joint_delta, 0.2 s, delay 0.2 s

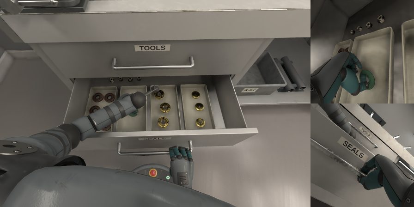R joints -38 20 -40 99 37 40 -41, 240 -15 96, 72 26 -64, 60 22 77, 0, tips 16 40 123, 21 48 123, 7 46 123, -12 47 121, -27 57 109. L joints 18 27 -46 85 0 -89 94, 399 231 10, -14 0 -99, -56 -83 8, 10, tips 18 -29 106, 18 -65 108, 7 -43 74, -10 -40 66, -21 -39 59. Torso joints 562. Camera 115 18 685, 46 13 -88, 27 -96 0

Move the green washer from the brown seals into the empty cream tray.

R495499501508500497496500t506537479i498477485m498494496r501496498l501498499 L496534507610521416497499t500499500i500500500m500500500r500500500l500501499
